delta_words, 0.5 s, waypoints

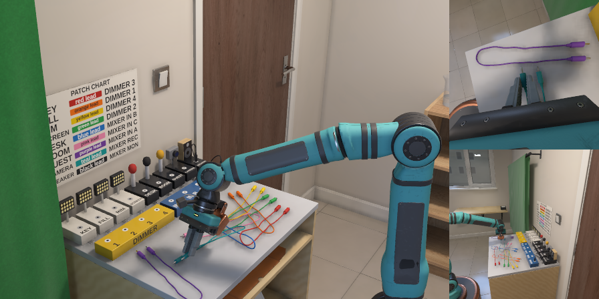R -86 898 1271, -30 88 -37, -77 0 64, 12. Camera 949, 1 41 91, 100 -2 0

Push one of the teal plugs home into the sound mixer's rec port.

R right 65 up 141 away 85 tipaway 20 ccw 26 tipright 10 close 12
